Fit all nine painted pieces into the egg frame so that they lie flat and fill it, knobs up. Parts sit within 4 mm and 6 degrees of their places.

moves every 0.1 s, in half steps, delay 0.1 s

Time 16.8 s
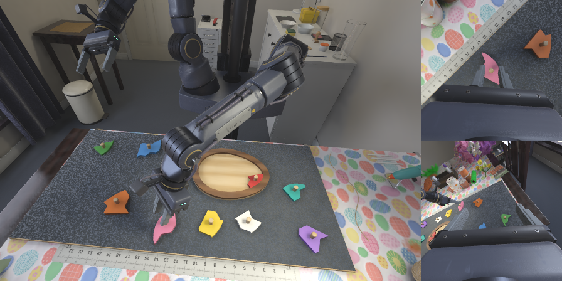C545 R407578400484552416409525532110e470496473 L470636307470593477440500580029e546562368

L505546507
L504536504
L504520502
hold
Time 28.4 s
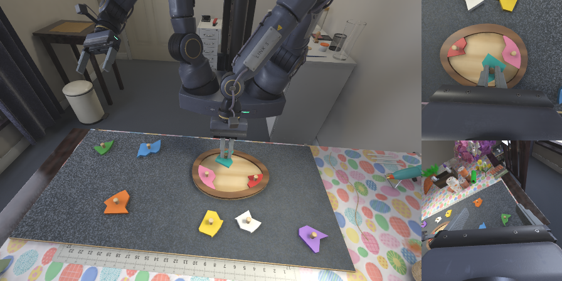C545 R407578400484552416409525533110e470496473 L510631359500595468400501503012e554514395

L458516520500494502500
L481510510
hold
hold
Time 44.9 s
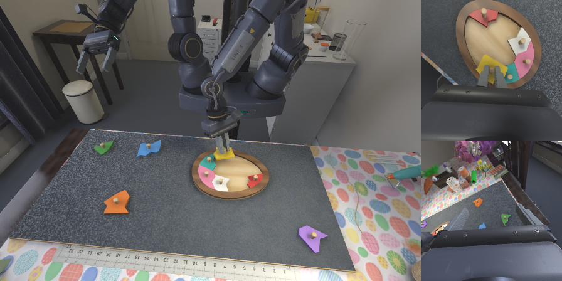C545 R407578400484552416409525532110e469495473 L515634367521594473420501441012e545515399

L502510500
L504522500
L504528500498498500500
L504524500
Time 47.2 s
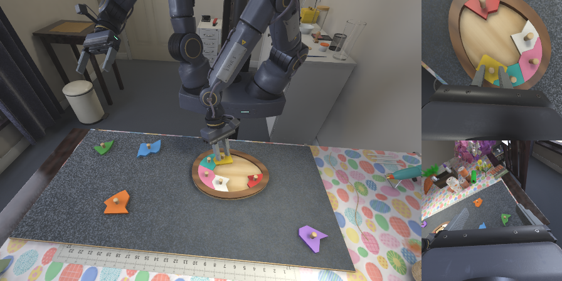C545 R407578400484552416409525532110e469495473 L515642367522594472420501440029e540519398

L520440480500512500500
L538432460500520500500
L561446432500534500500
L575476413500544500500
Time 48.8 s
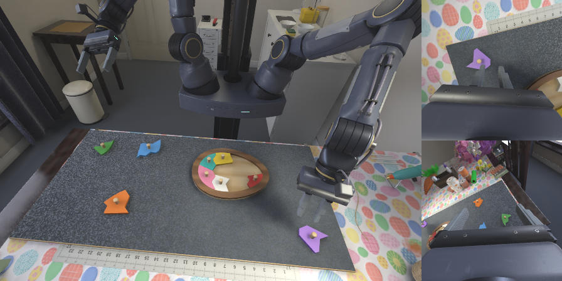C545 R407578400484552416409525532110e469495473 L569630303484594469411500545029e612537381

L516500482500512500500
L507498495
hold
L500498502498500500500
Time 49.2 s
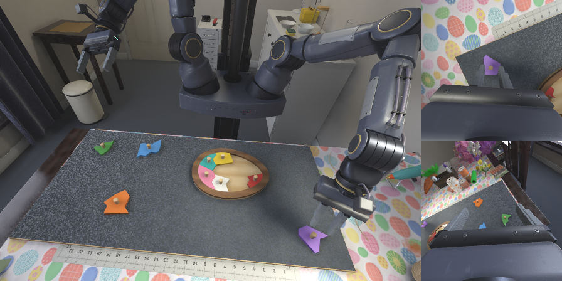C545 R407578400484552416409525532110e469495473 L573630299482594471415499552029e614539380

hold
hold
L500516502
L500534502
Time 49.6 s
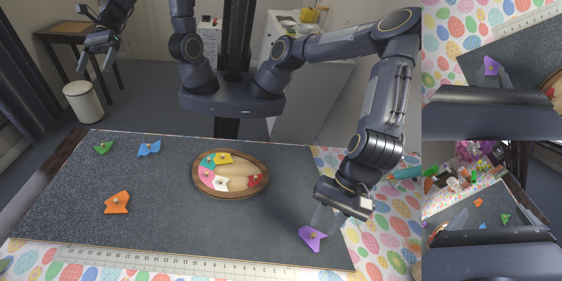C545 R407578400484552416409525532110e469495473 L573630299482594470415500552029e614540380

L500550502
L502552500
L502546500
L502536502
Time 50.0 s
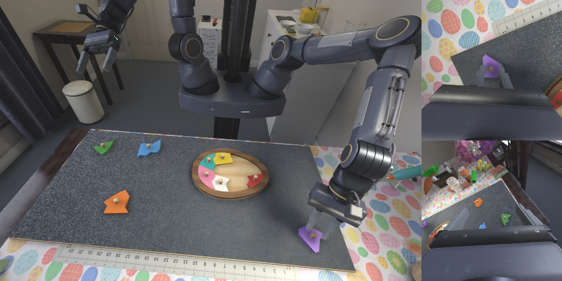C545 R407578400484552416409525532110e469495473 L573640299482594470415500552029e613545377

L500518502
hold
hold
L500498502500500500470
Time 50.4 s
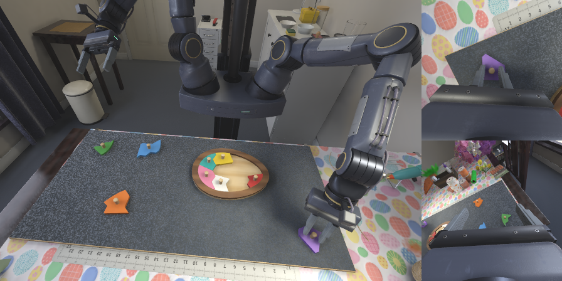C545 R407578400484552416409525532110e469495473 L573644300482594470415500552029e613546376

hold
hold
hold
hold
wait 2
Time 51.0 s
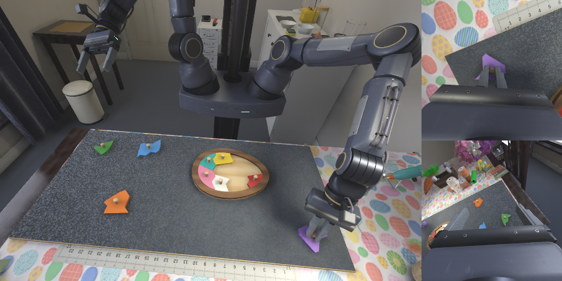C545 R407578400484552416409525532110e469495473 L573644300482594470415500552012e613546376

hold
L500482502
L498464504
L489440511500496500500e498464518
L475430524500490500500e492448523
L456440542500484500500
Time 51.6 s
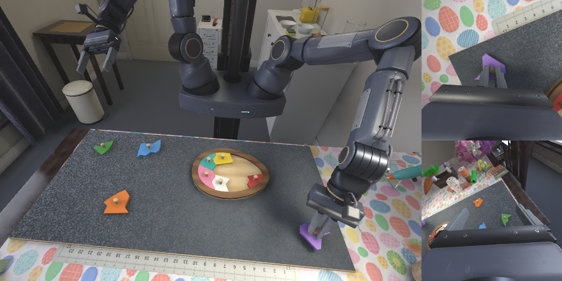C545 R407578400484552416409525532110e469495473 L571636301482594470414500550012e613539379

L438460558500478500500
L429482569500474500500
L426494571500474500500
L424500573500474500500
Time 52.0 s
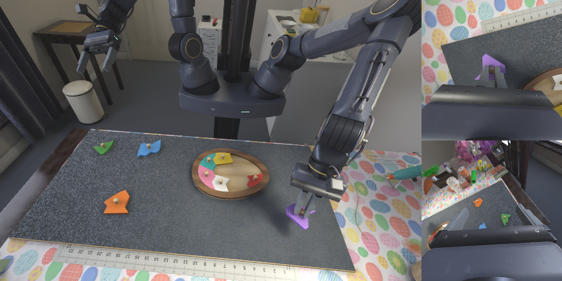C545 R407578400484552416409525533110e469495473 L559629312487594467407500536012e601526383

L422500573502472500500
L424500571502472500500e418466514
L424500571500472500500e418472516
L424502573500472500500
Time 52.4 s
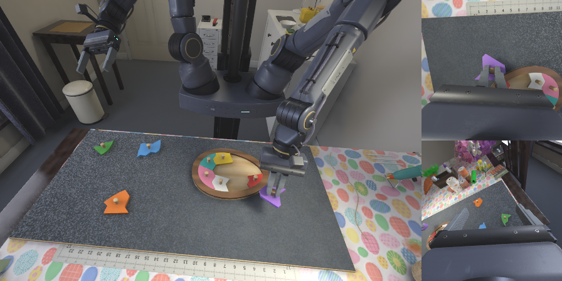C545 R407578400484552416409525532110e470496473 L543629327494594466402500518012e584518386

L424500573500472500500
L426502571502472500500
L426504573500472502500
L429510569500476502500
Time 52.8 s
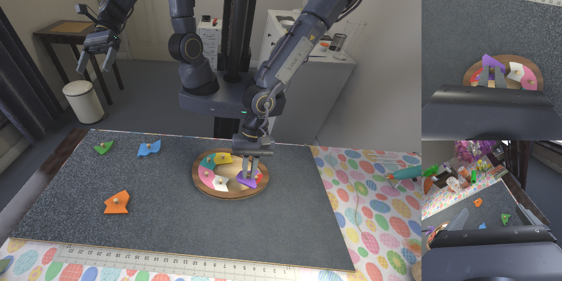C545 R407578400484552416409525533110e470496473 L527629341501594466400500498012e566514391

L435514562500480500500
L453516547502486500500
L469516531
L488510515
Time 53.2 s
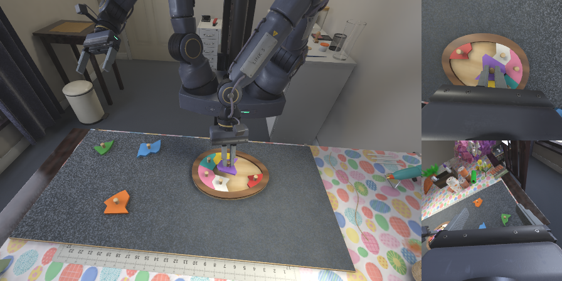C545 R407578400484552416409525532110e470496473 L515632352505594466401500486012e554515393

L497504506
hold
hold
L502510502498500500500
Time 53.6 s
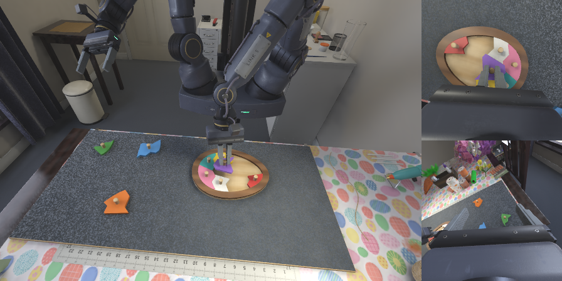C545 R407578400484552416409525532110e470496473 L514634353505594466401500486012e554515393

L502522502498498500500
L502528504e481514492
L504524502e485514490
L504520502e489510493
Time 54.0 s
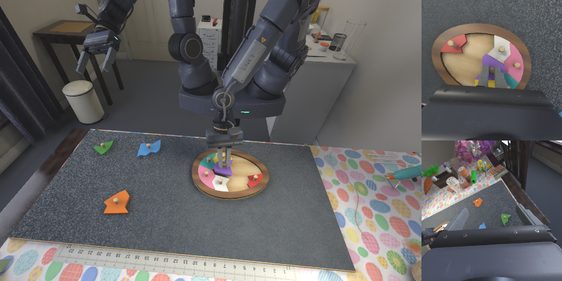C545 R407578400484552416409525532110e469495473 L514639354506594465401500485012e550518392

L502516502e488510495
L498510502e490508497
L496506502e492506499
L496504502e492504499
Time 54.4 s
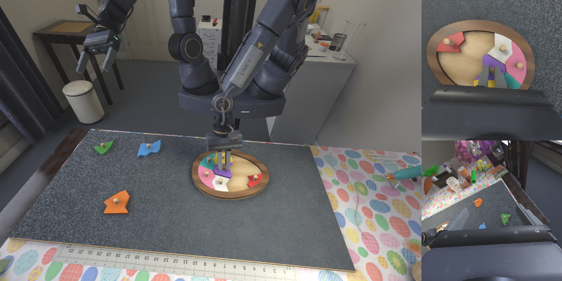C545 R407578400484552416409525532110e469495473 L514641354506594465401500485012e548519391

L498502502e494502499
Le498502500
hold
hold
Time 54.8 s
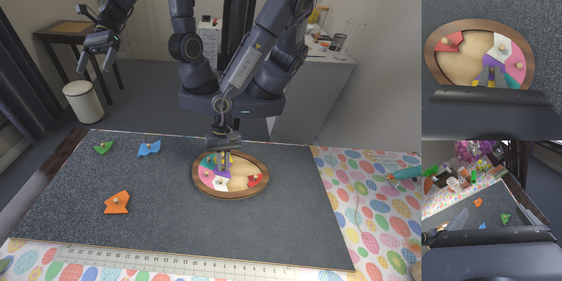C545 R407578400484552416409525532110e469496473 L514642354506594465401500485012e547520391

hold
L500500502498500500517
hold
hold
hold
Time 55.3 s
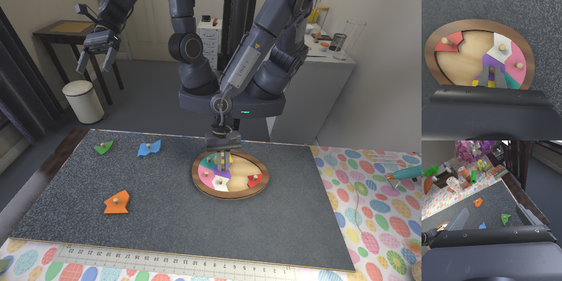C545 R407578400484552416409525532110e469496473 L513642354506593465401500485019e546520392

L502498500
hold
hold
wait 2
R500512500506496501460 L504482502
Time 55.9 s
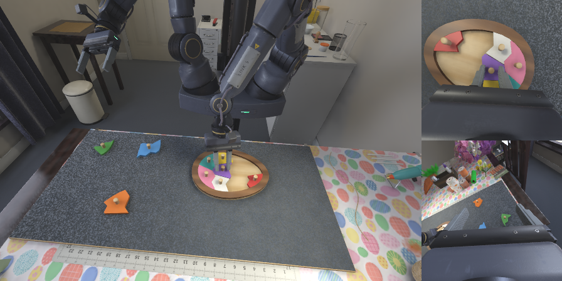C545 R407578400484552416409525532110e469496473 L513642354506593465401500485029e547520392

R494532495514490501460 L506460503
R489558493528482505460 L518436502500496502500
R483580490538474506500 L538424504500490502540
R479600488545468509500 L570432507500480500540
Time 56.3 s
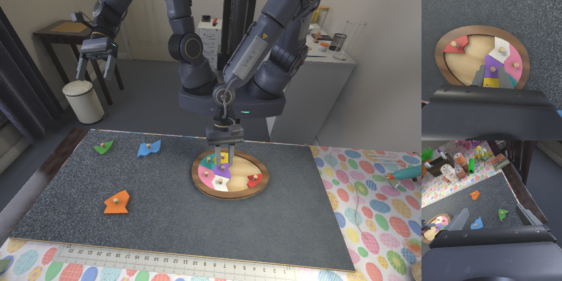C545 R405589398492565425405518525095e459496466 L517631354506593465402499482029e555513396

R475610487547462511460 L593456511502472500540e570464525
R473616487547458513460 L611476511502468500540e566470523
R475612487543458512460 L616486510500468500540e558476522
R477606488539458514500 L615490512500468498540
